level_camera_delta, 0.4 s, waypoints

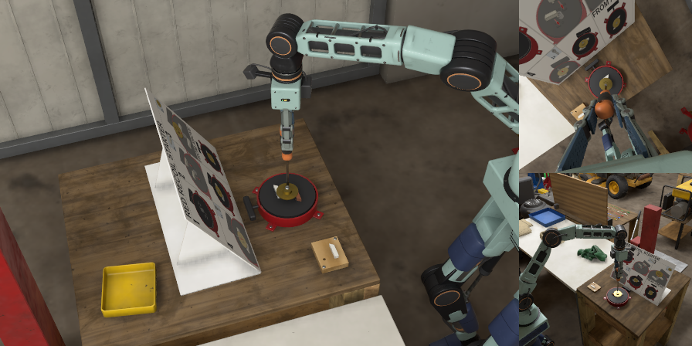R 20 1190 1175, 0 100 0, 9 0 100, 32. Base. Camera 1434, -3 75 67, 100 4 0

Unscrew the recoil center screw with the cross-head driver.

R498506500500500500490 B500500500
